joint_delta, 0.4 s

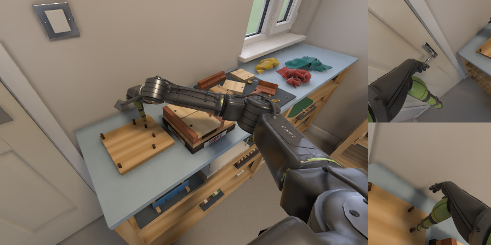R joints 73 31 -73 87 35 -58 51, 657 -106 90, 29 5 -96, 94 17 29, 96, tips 15 -12 123, 24 106 124, 7 106 125, -10 40 66, -21 39 59. L joints 109 65 -72 102 83 -93 36, 480 329 318, 0 0 -100, -100 0 0, 96, tips 15 12 123, 21 -106 124, 4 -106 125, -13 -107 122, -28 -104 102. Torso joints 339. Base. Camera 97 -36 513, 65 -33 -69, -45 -89 0

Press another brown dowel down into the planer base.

R528424503384530525447500t500500500m500500500r500500500l500500500 B500500500
